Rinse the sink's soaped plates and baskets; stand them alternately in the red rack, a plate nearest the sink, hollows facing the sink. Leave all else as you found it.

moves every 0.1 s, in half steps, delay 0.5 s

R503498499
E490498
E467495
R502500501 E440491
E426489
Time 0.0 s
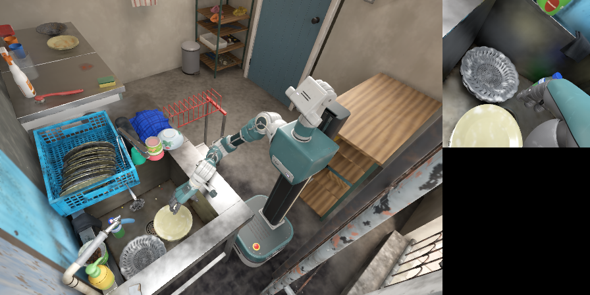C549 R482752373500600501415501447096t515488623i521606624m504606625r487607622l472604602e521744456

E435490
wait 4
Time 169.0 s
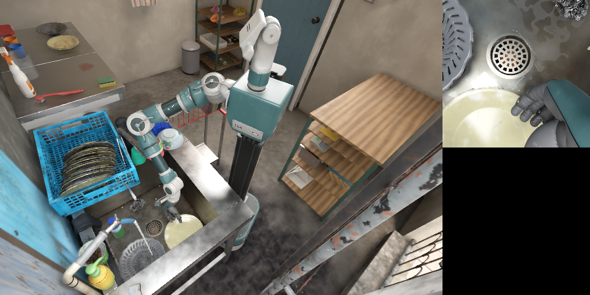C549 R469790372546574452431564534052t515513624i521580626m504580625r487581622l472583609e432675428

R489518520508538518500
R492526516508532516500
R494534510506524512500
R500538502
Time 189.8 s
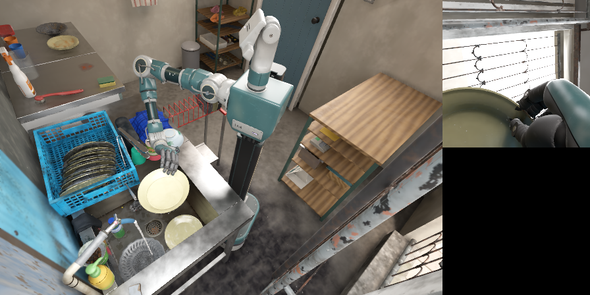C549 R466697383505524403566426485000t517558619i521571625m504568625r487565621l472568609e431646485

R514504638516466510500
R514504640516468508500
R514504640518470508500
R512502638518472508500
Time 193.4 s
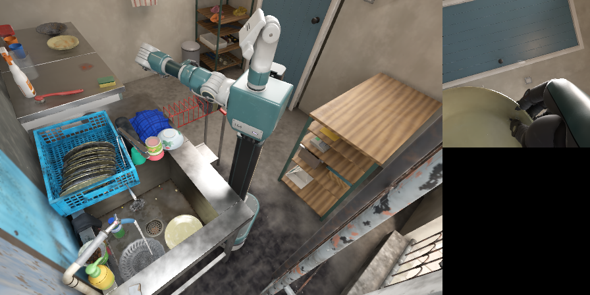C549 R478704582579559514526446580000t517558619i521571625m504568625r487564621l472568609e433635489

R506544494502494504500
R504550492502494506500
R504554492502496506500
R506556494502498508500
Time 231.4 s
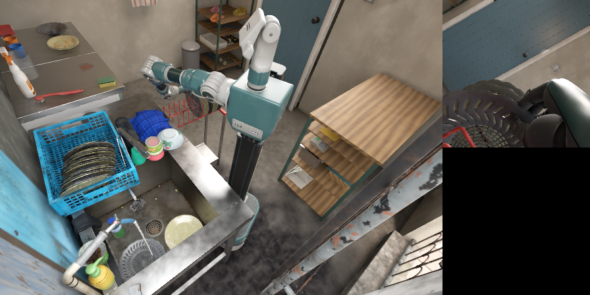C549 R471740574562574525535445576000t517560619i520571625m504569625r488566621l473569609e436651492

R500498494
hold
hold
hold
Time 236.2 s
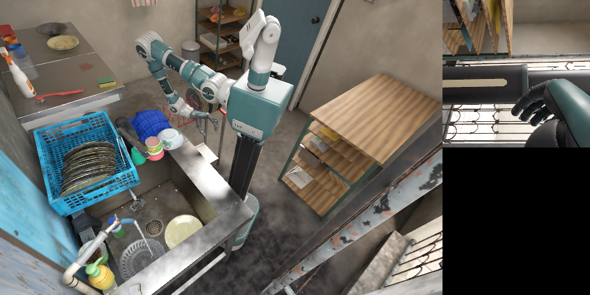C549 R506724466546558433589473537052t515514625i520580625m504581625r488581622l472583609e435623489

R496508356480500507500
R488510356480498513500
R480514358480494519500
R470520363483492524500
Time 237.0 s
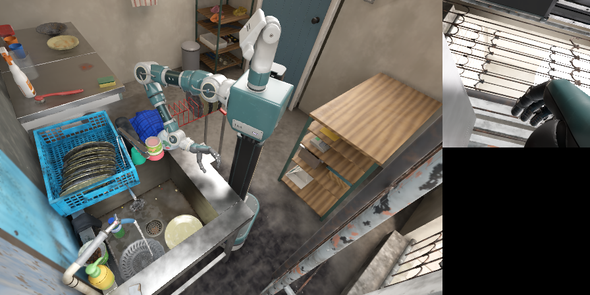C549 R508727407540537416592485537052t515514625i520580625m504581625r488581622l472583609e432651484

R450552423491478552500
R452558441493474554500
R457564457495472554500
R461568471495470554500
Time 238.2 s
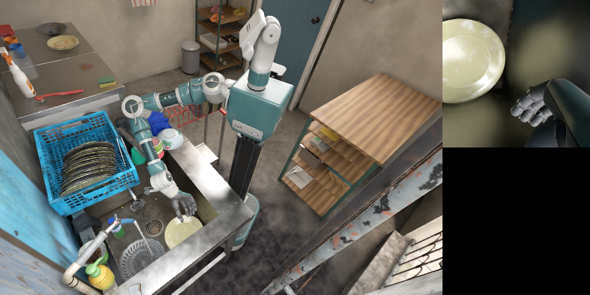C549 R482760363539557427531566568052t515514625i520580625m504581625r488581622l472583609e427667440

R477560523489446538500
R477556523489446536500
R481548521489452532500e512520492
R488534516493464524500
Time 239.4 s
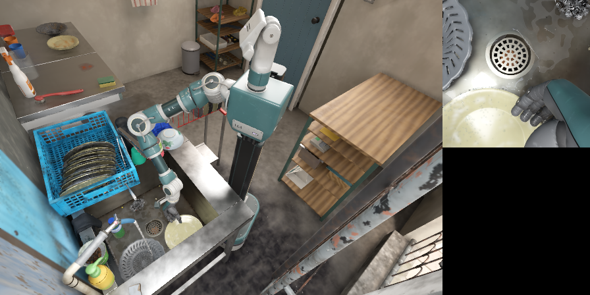C549 R469791373547575453432565534052t515514625i520580625m504581625r488581622l472583609e433676428

R502500502
R502500504
hold
hold
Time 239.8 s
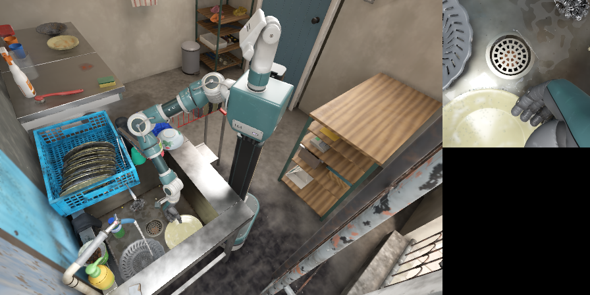C549 R469791372546575453431564534052t515514625i520580625m504581625r488581622l472583609e433677428

hold
hold
hold
hold
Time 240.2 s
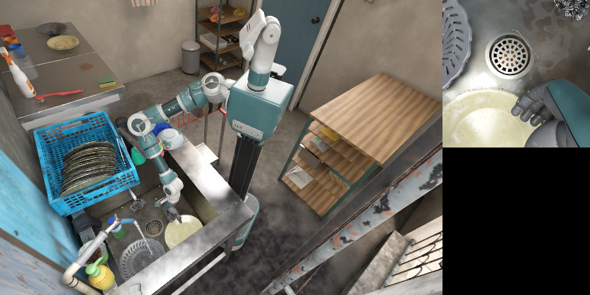C549 R469791373546575453431564534052t515514625i520580625m504581625r488581622l472583609e433677428

hold
hold
hold
hold
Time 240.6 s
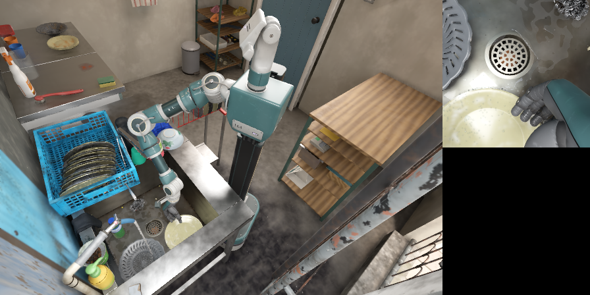C549 R469791373546575453431564534052t515514625i520580625m504581625r488581622l472583609e433677428

hold
hold
hold
hold
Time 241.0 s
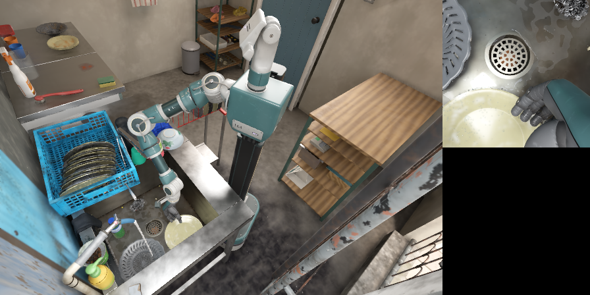C549 R469791373546575453431564534052t515514625i520580625m504581625r488581622l472583609e433677428

hold
hold
hold
hold
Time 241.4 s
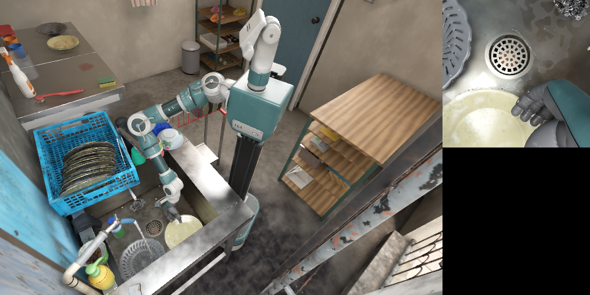C549 R469791373546575453431564534052t515514625i520580625m504581625r488581622l472583609e433677428

hold
hold
hold
hold
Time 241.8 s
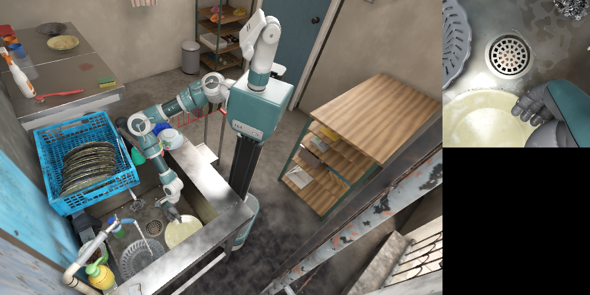C549 R469791373546575453431564534052t515514625i520580625m504581625r488581622l472583609e433677428

hold
hold
hold
hold
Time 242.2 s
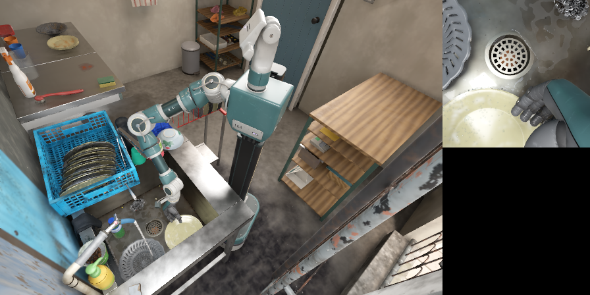C549 R469791373546575453431564534052t515514625i520580625m504581625r488581622l472583609e433677428

hold
hold
hold
hold
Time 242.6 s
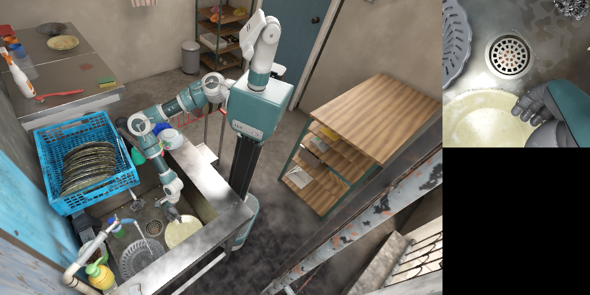C549 R469791373546575453431564534052t515514625i520580625m504581625r488581622l472583609e433677428

hold
hold
hold
hold
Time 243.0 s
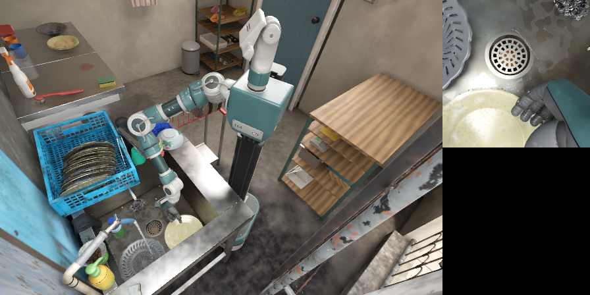C549 R469791373546575453431564534052t515514625i520580625m504581625r488581622l472583609e433677428

hold
hold
hold
hold
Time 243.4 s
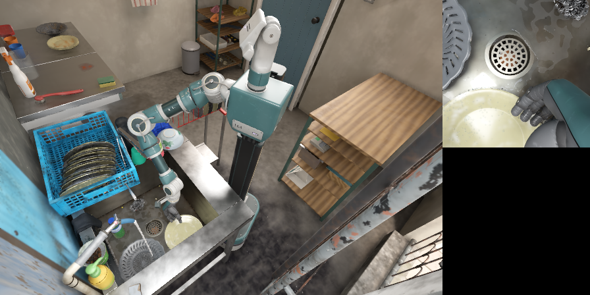C549 R469791373546575453431564534052t515514625i520580625m504581625r488581622l472583609e433677428

hold
hold
R498502504500506502500
R496504508502514506500
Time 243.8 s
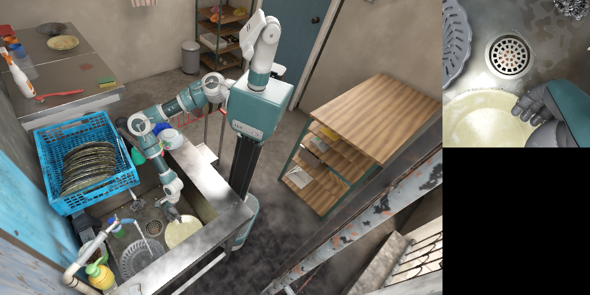C549 R469791373546575453431564534052t515514625i520580625m504581625r488581622l472583609e433677428

R492510514504526512500
R490514518506534516500
R489518520509540520500
R488520518509540520500
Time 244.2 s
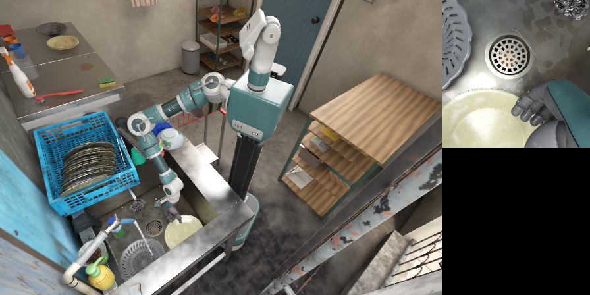C549 R469791373546575452431564535052t515514625i520580625m504581625r488581622l472583609e433677428

R494528514506532516500
R496534510504522510500
R500538504502512506500
R504536498
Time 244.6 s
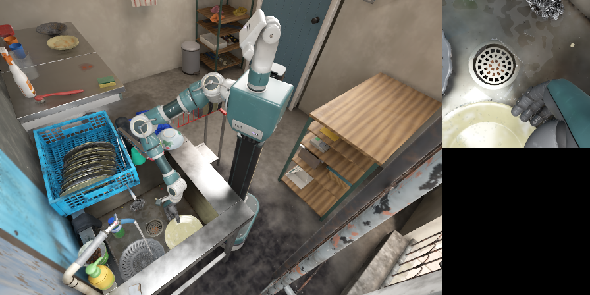C549 R466794376529580448434556550052t515514625i520580625m504581625r488581622l472583609e435680429

R506528498
R504516498
R502506500
R502502500
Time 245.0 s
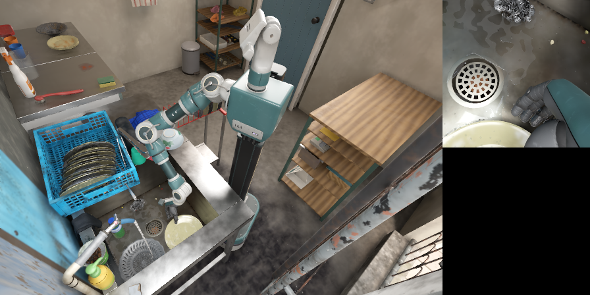C549 R463800378511585448441548565052t515514625i520580625m504581625r488581622l472583609e439687428

hold
hold
Ri501505500m500505500r500505500l500498500
Rm500506500r500506500l499493501
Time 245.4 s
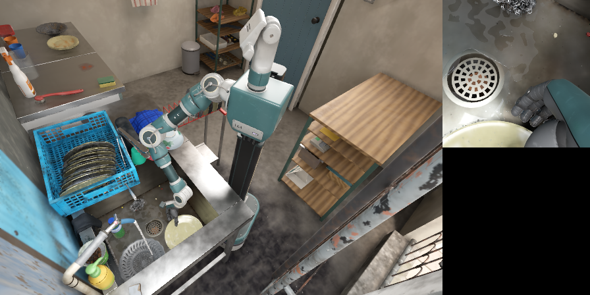C549 R464806378510585448441547566052t515514625i520580625m504581625r488581622l472583609e443691426

Rl499493501
Ri500502500l499493501
Rl500493500
Rl500493500
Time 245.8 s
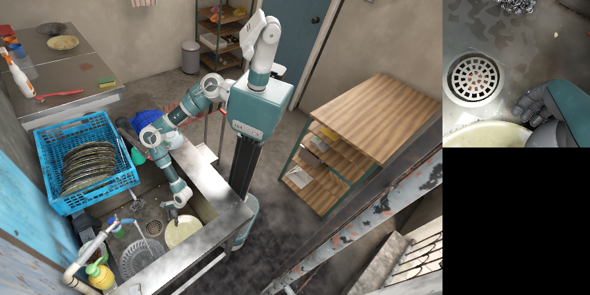C549 R464806378510585448441547566052t515514625i520580625m504581625r488581622l472583609e443691426

Rl500493500
Rl500493500
Rl500493499
Rl501493499
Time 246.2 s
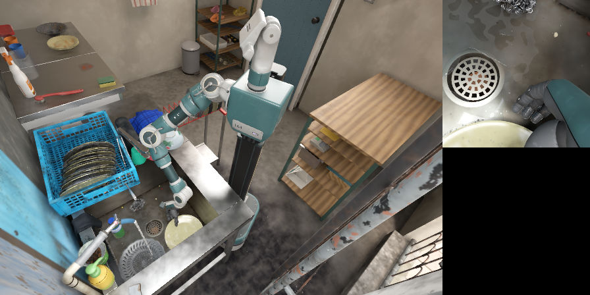C549 R464806378510585448441547566057t515514625i521585625m504587625r488587622l471575610e443691426

Rl501494499
Rl502494499
Rl501494498
R502498500l502494498e498496494
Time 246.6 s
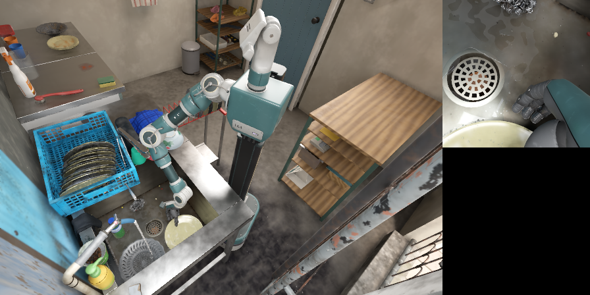C549 R464806378510585448441547566057t515514625i521586625m504587625r488587622l471566610e443691426

R502496500l502494498
R504490498498500500500l502494498
R502484498494498500500l503495498
R504480496492496498500l503495498
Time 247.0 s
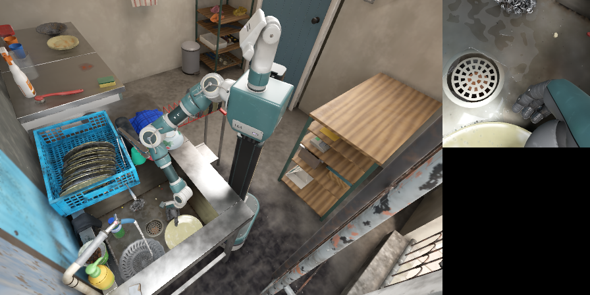C549 R464806378510585448441547566057t515514625i521586625m504587625r488587622l472559609e443691426

R504478498492494496500l503495497
R504478498490490492500l503495497
R506480496488484488500l502495497
R506482496486478484500l502495497
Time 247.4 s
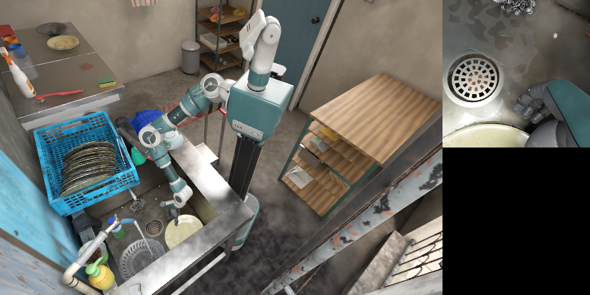C549 R464805378510584447441548565057t515514625i521586625m504587625r488587622l474553607e443690425

R506482496485472480500l501495497
R506484494487466474500
R508484492487464472500
R508488492489468476500e486476508
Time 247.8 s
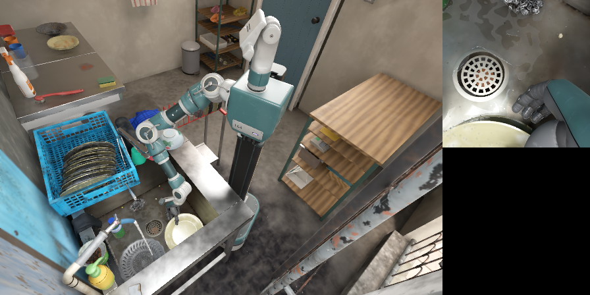C549 R465800377517580442440555558057t515514625i521586625m504587625r488587622l478548604e440688429

R506492496494476484500e492488506
R504494498496488492500
hold
hold
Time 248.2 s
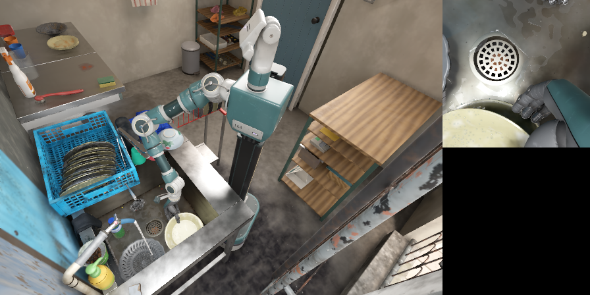C549 R467797375541569441439569539057t515514625i521586625m504587625r488587622l479543601e435682434

hold
Rt500505500i500495500m500496500r500496500l494514508
R502500500t500506500m500495500r500495500
R504502500i500495500m500495500r500495500e502508508
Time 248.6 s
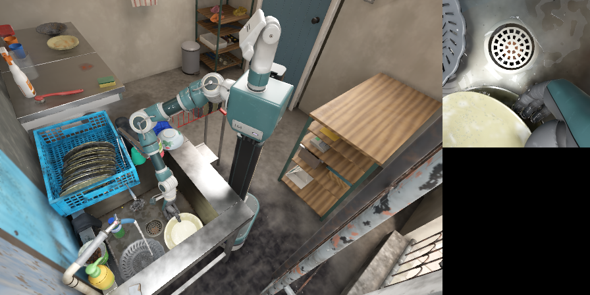C549 R468795374555562444442577527057t515514625i521586625m504587625r488587622l479543601e433679435

R504502500500502500500t500505500i500495500m500495500r500495500e504510512
R504502502t500505500i500495500m500495500r500495500e504508510
R502502502500502500500t500505500i500495500m500495500r500495500
R504504502500502500500t500505500i500495500m500495500r500495500
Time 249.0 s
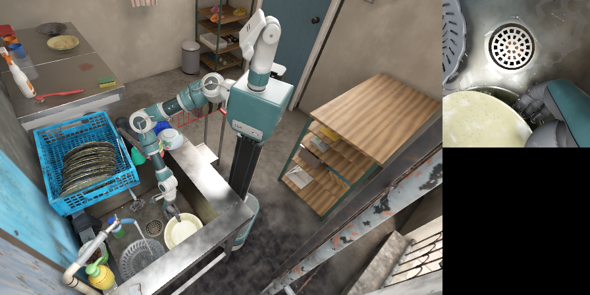C549 R468795374555562444442577527053t515516625i521583625m504585625r488585622l475550606e433679435

R504502500t500505500i500501500m500495500r500495500
R504502500500502500500t500505500i500501500m500495500r500495500
R504502500500504500500t500505500m500495500r500495500
R506502500t500505500m500495500r500495500
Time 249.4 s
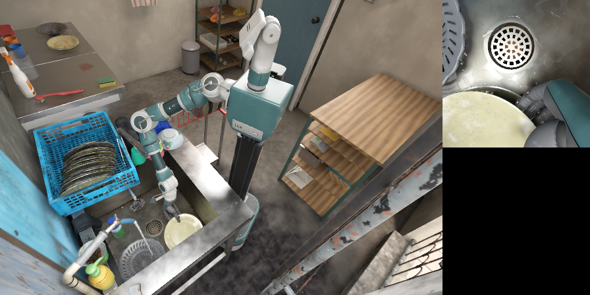C549 R468795374555562444442577528041t515522625i521578625m504578625r488579622l472557609e434681437

R506502500t500504500m501500500r500495500
R506502500500502500500t500505500m500501500r500495500
R506502498t500505500r500495500
R506502498500504500500t500505500r499500500
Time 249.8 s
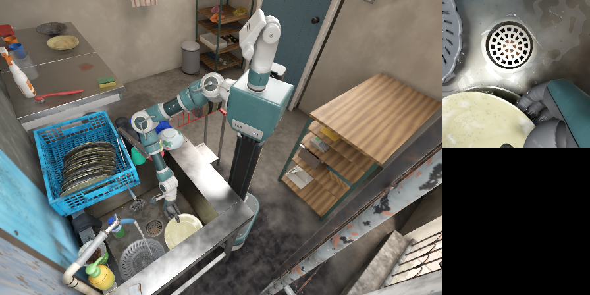C549 R469796375554562443443577529032t515528625i521578625m504573625r488573622l472557609e434682437

R506502498t500505500
R506502498498502500500t500505500r500501499
R506502498498502500500t500505500
R506502498t500502500i500499500m500499500r501500500l501504500
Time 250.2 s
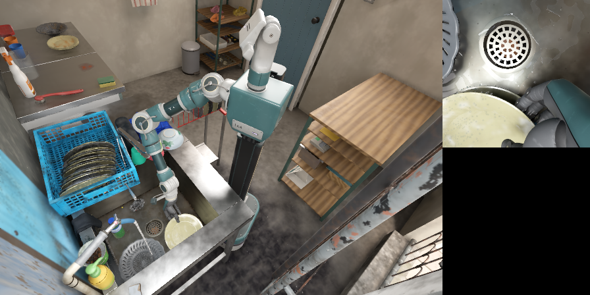C549 R469797375553562442443577530027t515534625i521578625m504573626r488568622l472557609e434682438

Rt500508497i500494499m500495499r500499500l501512500
R506500498500502500500t502517492i499488498m500492498r500498499
R506500498t503526487i499483497m500490497r500496499l501509500
Rt503522488i499486497m500493498r500496499
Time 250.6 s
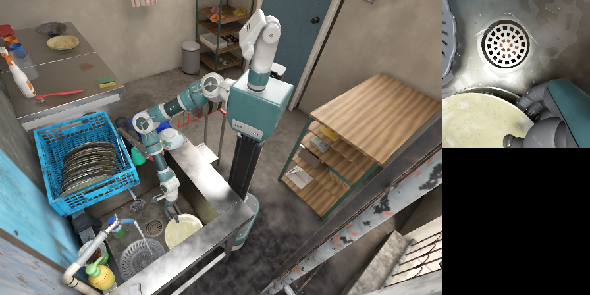C549 R469798375552562442443577530021t515539625i521578625m504573626r487569622l471557609e435683438

Rt502515491i500488497m501495498l500499500
Rt501514492i500487497m501493498r500498500
Rr500498500
Rl500499500
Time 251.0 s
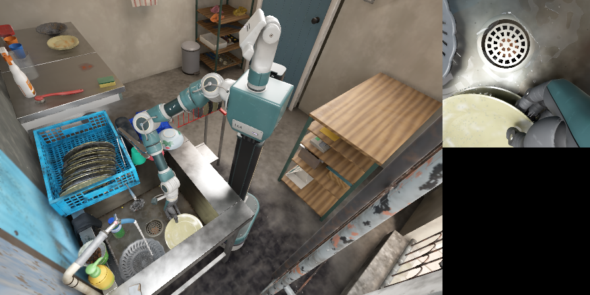C549 R469798375552562441444577531002t516552620i521571624m504567624r487568621l472568609e435684438

hold
Ri500487497
hold
hold
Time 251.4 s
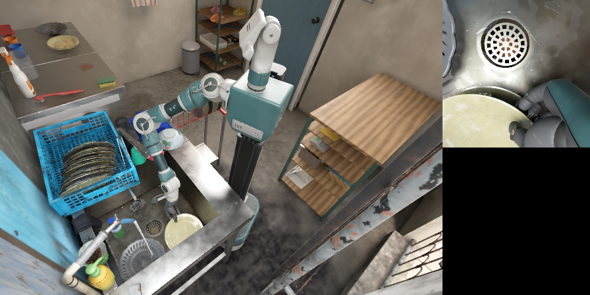C549 R469798375551562441444576531000t517555619i521570624m504567624r487564621l472568609e435684438

R502490502500502500500
R502480504502506502500
R500464508504512506500
R498452514508516510500
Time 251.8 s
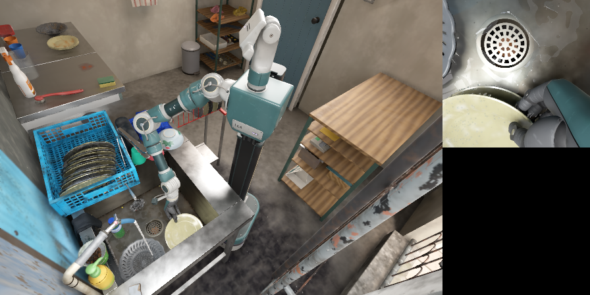C549 R469798375551562441444576531000t517555619i521570624m504567624r487563621l472567609e435684438

R498442516510518510500
R498438514510520510500
R494440508508526504500e484472512
R488442498506534498500
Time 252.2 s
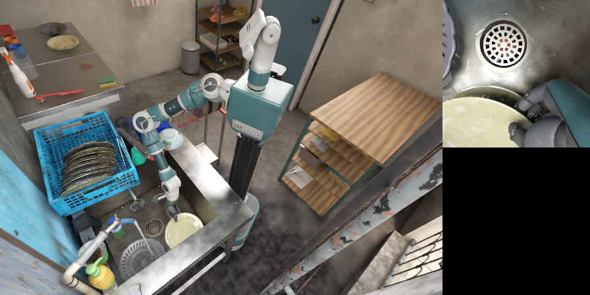C549 R470795375549563440444575534000t517554620i521569625m504567624r487563621l472567609e435683439

R478444487504542492500
R473446477500548486500
R469446473498552482500
R471446471497552480500
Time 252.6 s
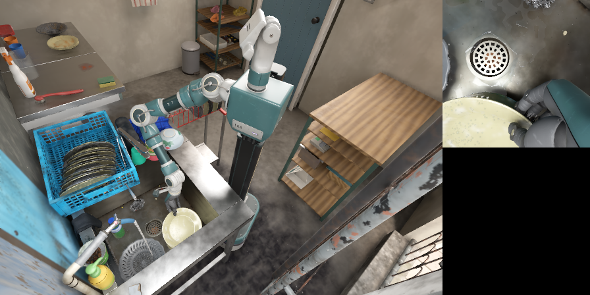C549 R468784378536571440444568547000t517554620i521569625m504567625r487563621l472567609e432679444

R471442469497552480500
R475440467497552480500
R477438465495552478500e490474504
R481436462493550476500
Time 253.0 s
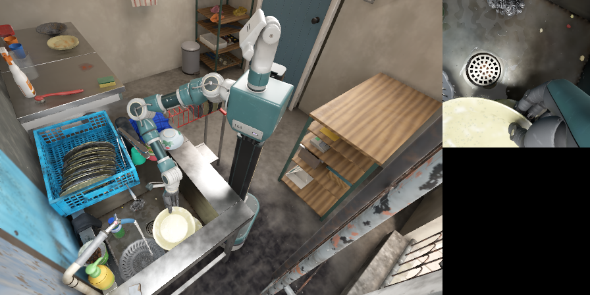C549 R463773375521571432467570563000t517554620i521569625m504567625r487563621l472567609e429674446

R483434460493550476500
R485434460493550474500
R487434458491546474500
R491438462491540476500
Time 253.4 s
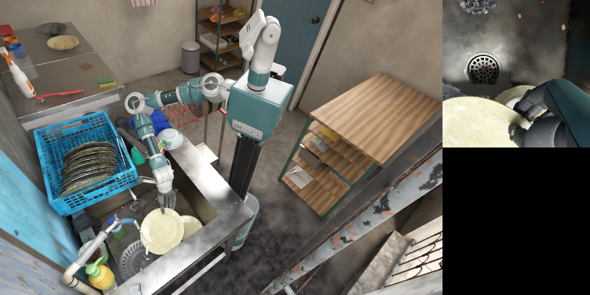C549 R456762369506568427498573568000t517554620i521569625m504567625r487563621l472567609e427669448

R495452472494530482500
R498468482496520488500
R500484492498510494500
hold
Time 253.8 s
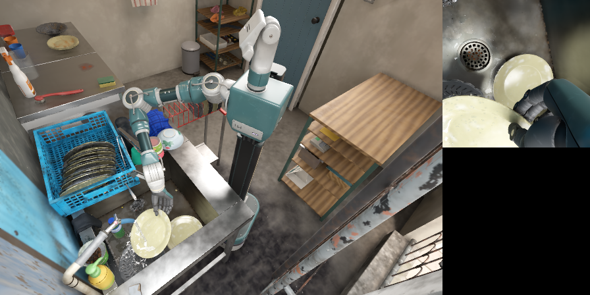C549 R451747359488566426539572557000t517553620i521569625m504567625r487563621l472567609e426665449

hold
Rt502516491m500493497r500499500l500499500
hold
R504500502
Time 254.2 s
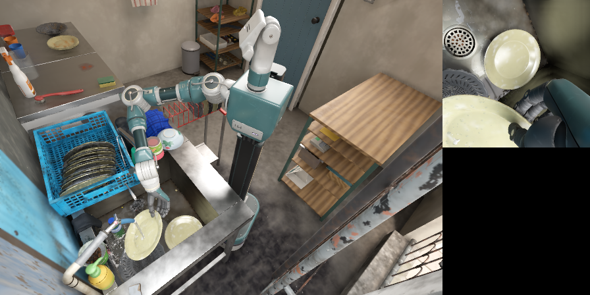C549 R449739354481565426558568545000t517553620i521569625m504566625r487563621l472567609e425663449

hold
hold
Rm500494498r500501500
hold
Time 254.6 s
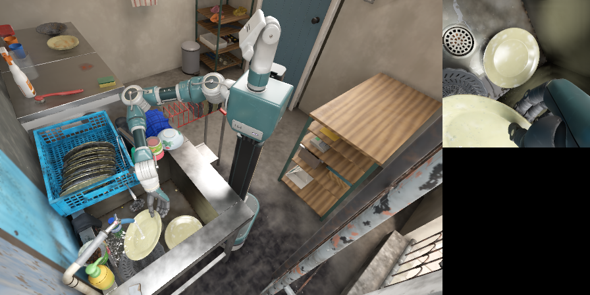C549 R449738354481565426558568545000t517553620i521569625m504566625r487563621l472567609e425663449

hold
R506496498498506496500
R508492496498512490500t501517491r500499500
R512488492498520484500
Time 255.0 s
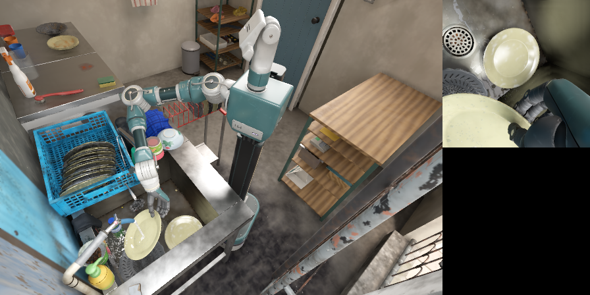C549 R449739354481565426558568545000t517553620i521569624m504566624r487563621l472567609e425663449

R512484490497526478500
R514484496497526478500
R512486506500520482500
R510492516500512490500
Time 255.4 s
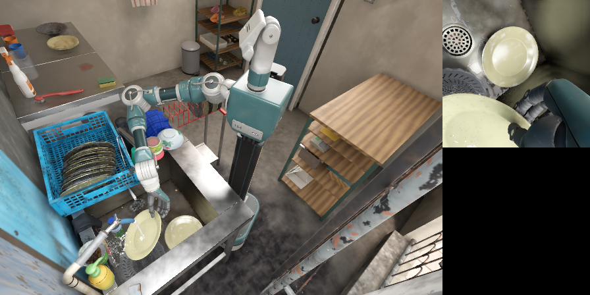C549 R450738354481565426561567543000t517553620i521569625m504566624r487563621l472567609e425663449

R509496522
R507498520
R504498512498500500500
R502500498
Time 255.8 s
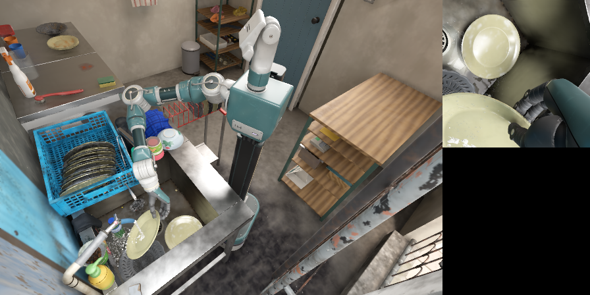C549 R451736352478567429576557531000t517554620i521569625m504565624r487563621l472567609e425663450

R500500486
R499498474
R499496468
R497496466e501504468
